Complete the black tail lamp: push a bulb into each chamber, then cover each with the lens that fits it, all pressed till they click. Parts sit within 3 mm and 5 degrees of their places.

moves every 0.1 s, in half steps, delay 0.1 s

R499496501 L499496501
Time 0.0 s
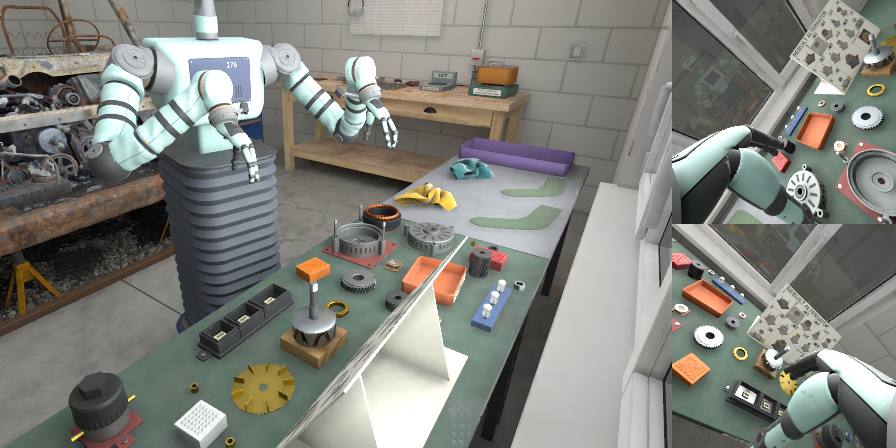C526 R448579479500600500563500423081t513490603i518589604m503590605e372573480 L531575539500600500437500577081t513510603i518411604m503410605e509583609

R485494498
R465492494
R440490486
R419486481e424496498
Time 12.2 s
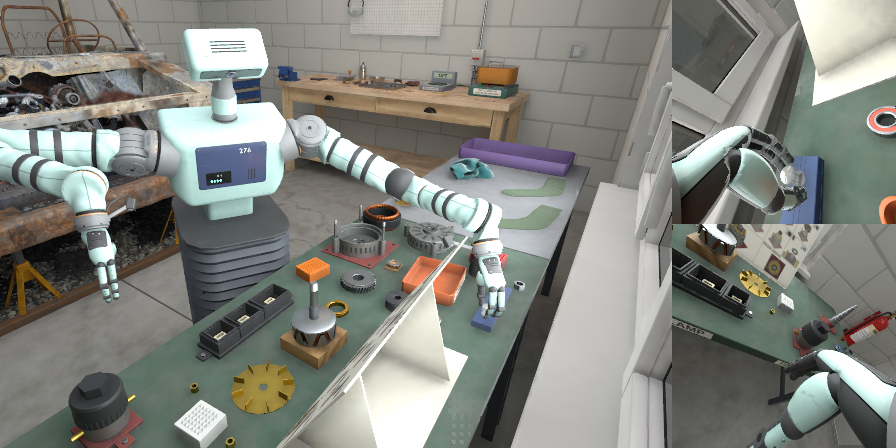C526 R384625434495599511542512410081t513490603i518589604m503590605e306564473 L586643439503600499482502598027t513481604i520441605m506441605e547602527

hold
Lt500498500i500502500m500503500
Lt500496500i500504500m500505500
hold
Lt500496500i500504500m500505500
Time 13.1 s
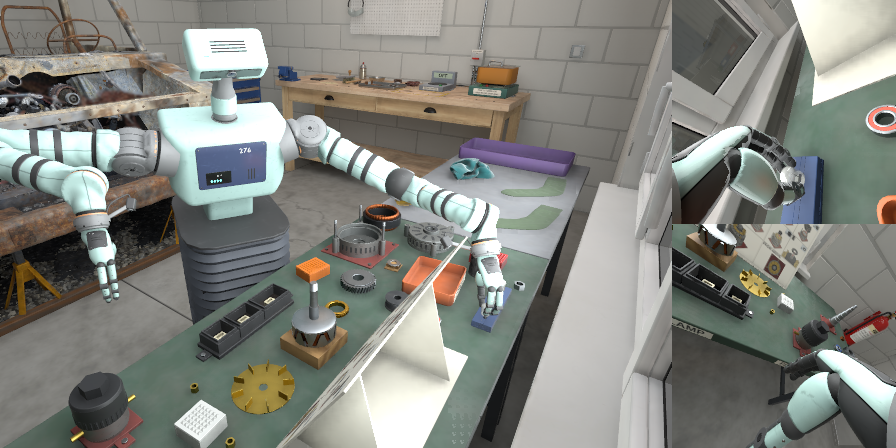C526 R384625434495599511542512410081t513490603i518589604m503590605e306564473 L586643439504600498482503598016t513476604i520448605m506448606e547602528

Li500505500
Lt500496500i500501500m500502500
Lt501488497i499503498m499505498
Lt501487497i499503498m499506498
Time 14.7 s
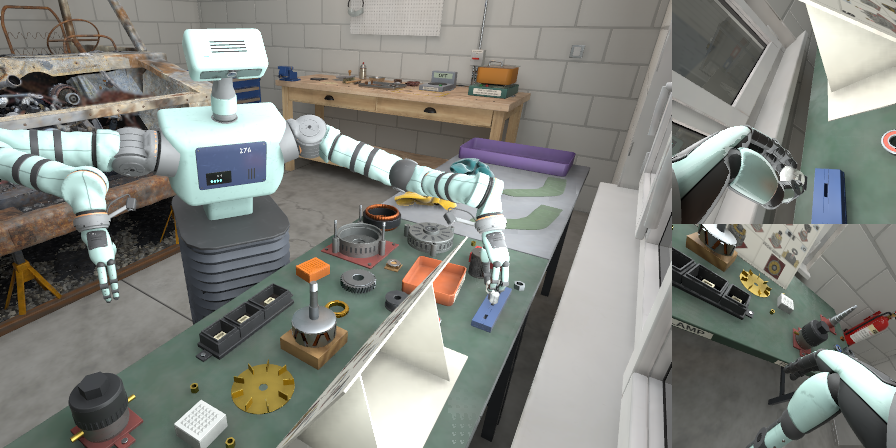C526 R384625434495599511542512410081t513490603i518589604m503590605e306564473 L586622439504600498482503598012t513474604i520450605m505449605e550593528

L475400498
L451412495501500501500
L425434491t501483494m500509496
L409456490t501481493i498510496m500510496
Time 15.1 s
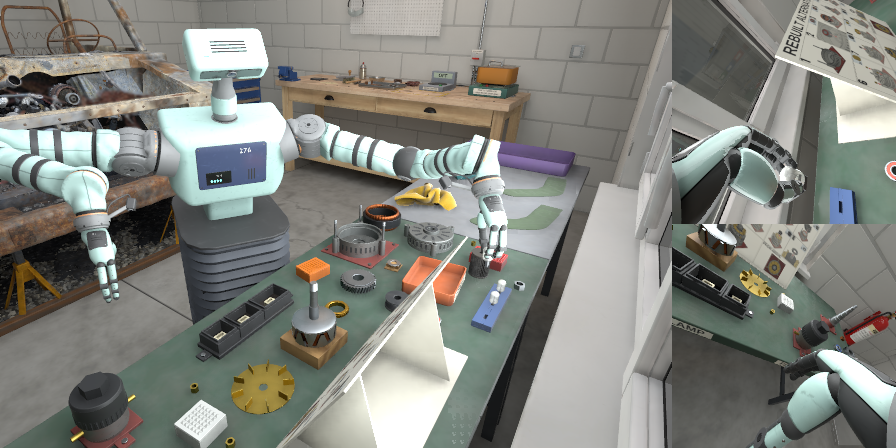C526 R384625434495599511542512410081t513490603i518589604m503590605e306564473 L578605438504600498482502598012t513474604i520450605m505449605e551587527

L399476488500500503500t501479492i498511496m499511495
L396486488t502478492
L395494486
L393496488
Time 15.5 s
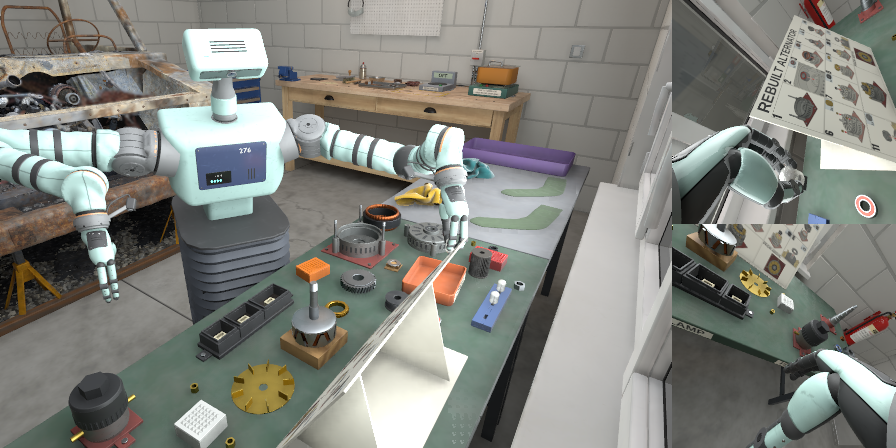C526 R384625434495599511542512410081t513490603i518589604m503590605e306564473 L557600435503600498482502598011t513474604i520450605m505449605e551586527

L393498488
L395498486
L396498488
L396498488
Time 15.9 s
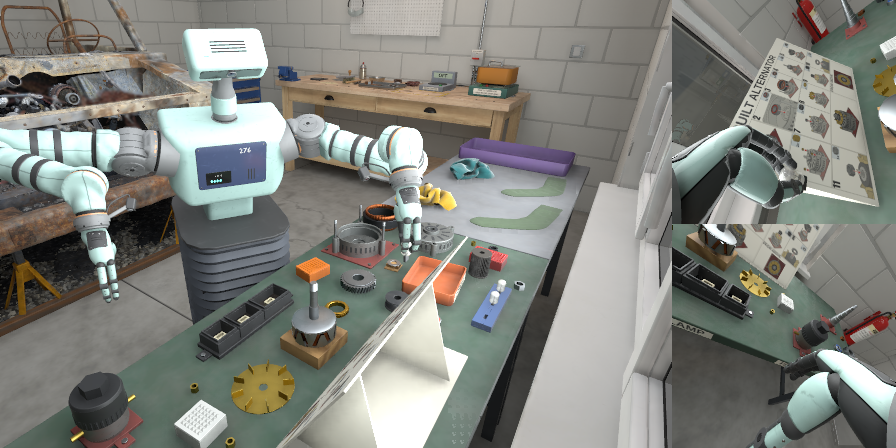C526 R384625434495599511542512410081t513490603i518589604m503590605e306564473 L533600432503600499482502598011t513473604i520450605m504449605e549586522

L396496488500500503500e472504450
L396496488
L396498488
L394496489501502501500
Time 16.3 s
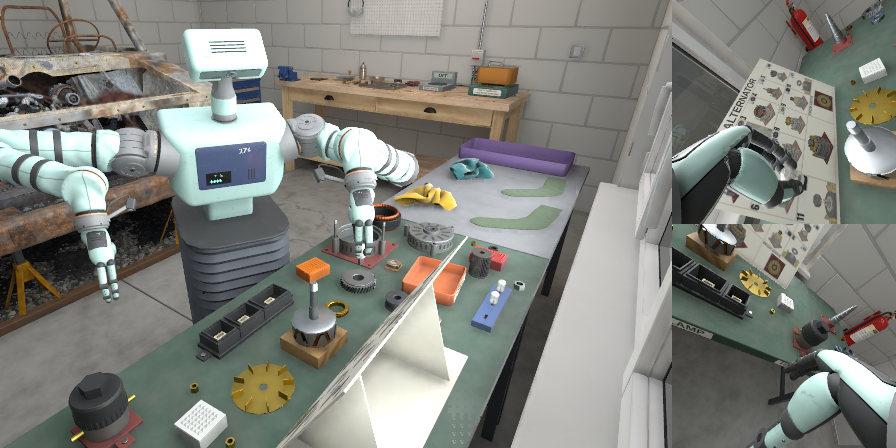C526 R384625434495599511542512410081t513490603i518589604m503590605e306564473 L510601429502600499482502598011t513473604i520450605m504449605e544586512

L394496489
L397498489
L397498489500500503500
L397496489e438494445
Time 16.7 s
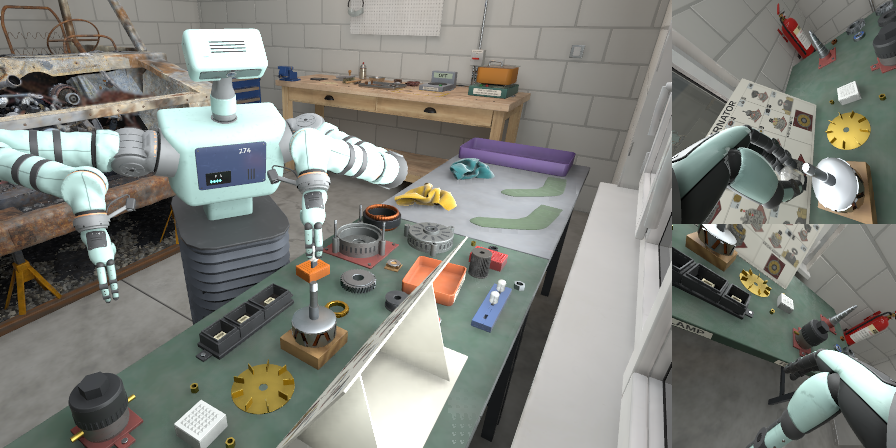C526 R384625434495599511542512410081t513490603i518589604m503590605e306564473 L487601426502600499482501598011t513473604i520450605m504449605e534583500

L396496488
L399500488
L400508489
L401520491
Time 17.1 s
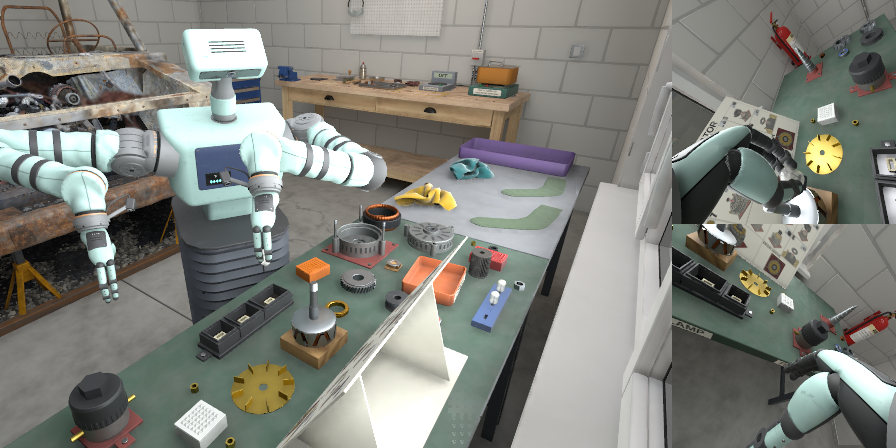C526 R384625434495599511542512410081t513490603i518589604m503590605e306564473 L464601423502600500482501598011t513473604i520450605m504449605e520580488

L409538490
L421554492500500503500
L442574495
L462590496
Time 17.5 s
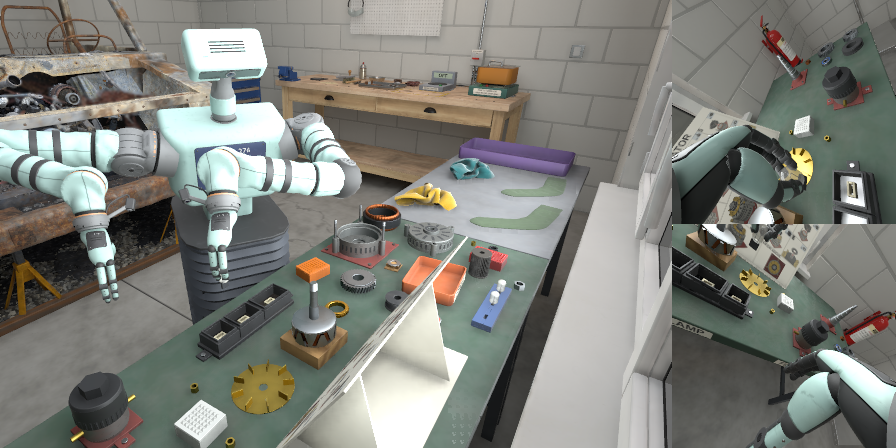C526 R383625434495599511543512410081t513490603i518589604m503590605e306564473 L445612420501600500482500598011t513473604i520450605m504449605e505582481

L482592500
L494584502t501479491i498512495m500512494
L500566503t501482493i498510496m500510495
L501546504t500486495i499508497m501509496
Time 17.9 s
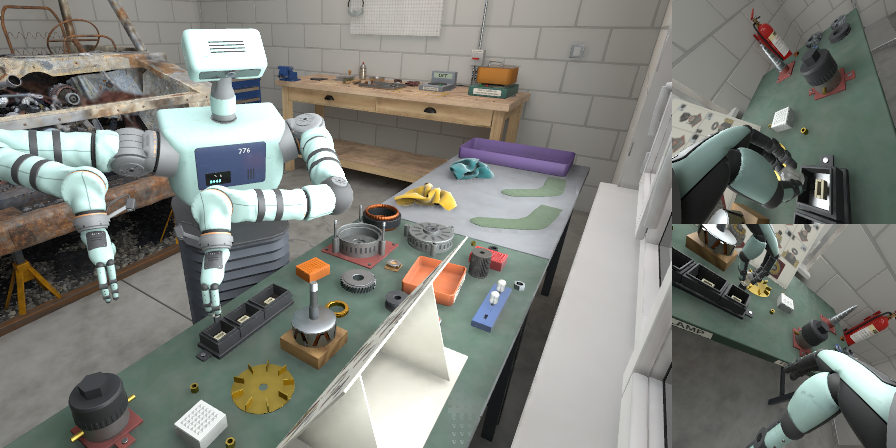C526 R384625434495599511543512410081t513490603i518589604m503590605e306564473 L441631420501600500482500598011t512473604i520450605m504449605e500594482

L501522504
Lm500508496
hold
L501496501
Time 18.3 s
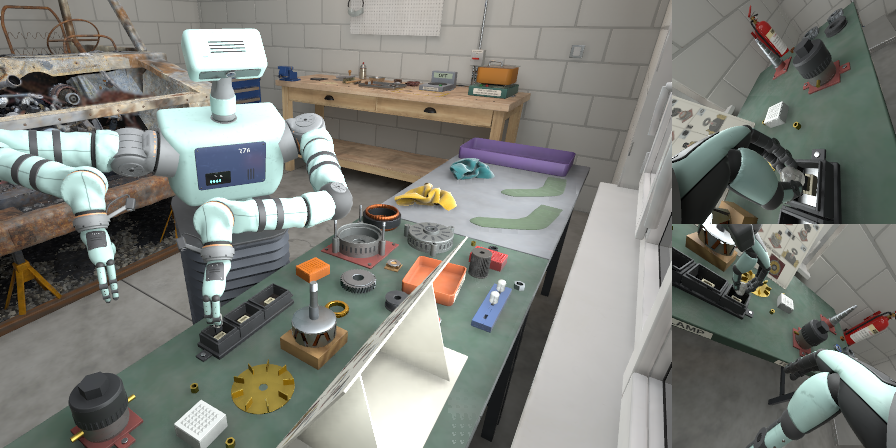C526 R384625434495599511542512410081t513490603i518589604m503590605e306564473 L441636420500600500482500598012t512474604i520451605m505449605e500597484

hold
L503498500500498503500
L504498499501496504500
L504498499503496503500
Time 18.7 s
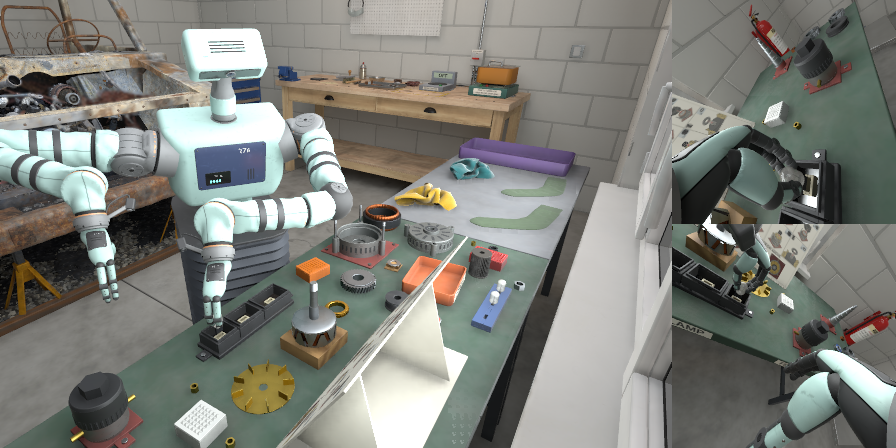C526 R384625434495599511542512410081t513490603i518589604m503590605e306564473 L441636419499600500481500598012t512474604i520451605m505449605e500598484

L504498499503498503500
L503498500500498503500
L503500503
L501502504500500500500t502485495
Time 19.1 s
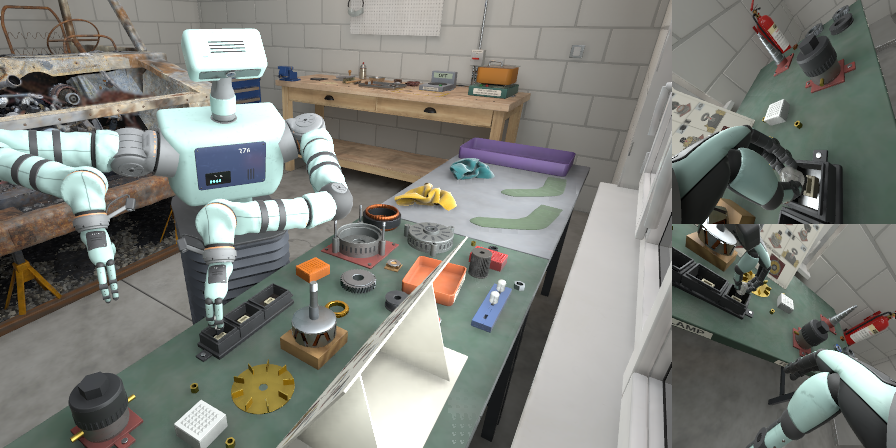C526 R384625434495599511543512410081t513490603i518589604m503590605e306564473 L442637419497600501479498598012t512474604i520451605m505449605e500598484

L500506503
L500510503
L500512503
L501510504
